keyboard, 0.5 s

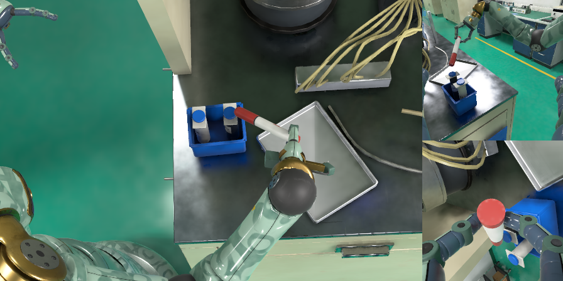R 46 1079 420, 3 68 73, -18 72 -66, 12, tips 0 -11 96, 0 11 96. L -359 960 555, 81 7 -59, -59 7 -80, 83, tips 0 50 96, 0 -49 97. Camera 1260, -7 93 36, 100 8 0

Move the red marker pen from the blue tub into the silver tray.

R> d20 f30 s10 k2 e14 j15 x12
